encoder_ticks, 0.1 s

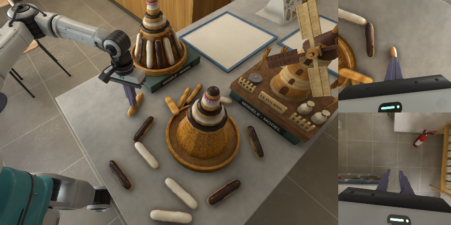R joints 140 43 -122 81 -72 101 88, 503 -365 314, 13 -22 -97, -87 -50 0, 32. L joints 102 86 -107 111 -85 85 -89, 362 416 40, -4 -10 -99, -91 40 0, 0. Torso joints 375. Base. Camera 514 -5 608, -1 54 -84, 100 -5 -5
3644,2540,658,2968,1228,3196,3046,32,3210,3021,830,3306,1083,3014,1030,0,375,0,0,2048

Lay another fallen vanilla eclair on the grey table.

3644,2540,658,2967,1228,3197,3046,32,3205,3002,831,3293,1087,3008,1035,0,375,0,0,2048
